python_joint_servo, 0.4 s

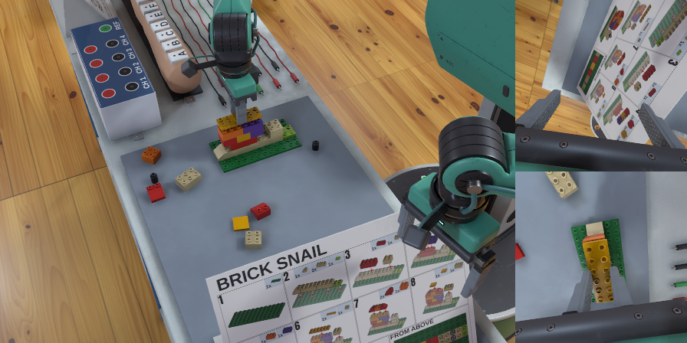R joints 104 52 -108 108 -84 81 -114, 561 -270 125, -1 0 -100, -21 -98 0, 25. L joints 112 49 -96 94 105 -100 45, 603 297 297, 0 0 -100, 0 -100 0, 110. Torso joints 534. Base. Camera 1057 545 1020, -36 -55 -75, -81 58 -3
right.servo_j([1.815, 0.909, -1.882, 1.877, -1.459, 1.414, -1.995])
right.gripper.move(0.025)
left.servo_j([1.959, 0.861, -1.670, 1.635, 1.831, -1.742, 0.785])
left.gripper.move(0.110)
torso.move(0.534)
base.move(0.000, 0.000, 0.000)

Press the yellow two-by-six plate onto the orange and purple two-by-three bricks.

right.servo_j([1.814, 0.904, -1.881, 1.877, -1.460, 1.414, -1.988])
right.gripper.move(0.000)
left.servo_j([1.960, 0.861, -1.669, 1.635, 1.832, -1.743, 0.785])
